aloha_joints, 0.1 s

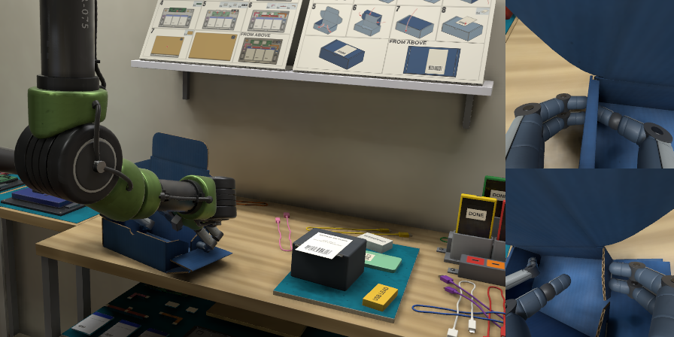R joints -1 -10 84 74 -66 43, 485 -67 871, 56 38 -74, 17 -92 -34, 48, tips 0 -33 130, 12 33 131, -12 31 130. L joints -7 -10 82 61 -41 40, 517 113 838, 72 -1 -69, -3 -100 -2, 4, tips 0 11 127, 12 -10 129, -12 -10 130. Torso joints 774. Base. Camera -387 -789 1308, 81 53 -24, 56 -83 5
[-0.127, -0.182, 1.423, 1.068, -0.714, 0.694, 0.03, 0.000, 0.011, 0.127, 0.012, -0.010, 0.129, -0.012, -0.010, 0.130, -0.017, -0.169, 1.468, 1.294, -1.147, 0.758, 0.38, 0.000, -0.033, 0.130, 0.012, 0.033, 0.131, -0.012, 0.031, 0.130, 0.774, 0.000, 0.000, 0.000]

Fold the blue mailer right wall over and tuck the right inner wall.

[-0.123, -0.179, 1.379, 1.164, -0.688, 0.564, 0.00, 0.000, 0.002, 0.121, 0.012, -0.003, 0.126, -0.012, -0.001, 0.125, -0.131, -0.204, 1.488, 1.231, -0.884, 0.744, 0.38, 0.000, -0.033, 0.130, 0.012, 0.032, 0.131, -0.012, 0.032, 0.131, 0.773, 0.000, 0.000, 0.000]
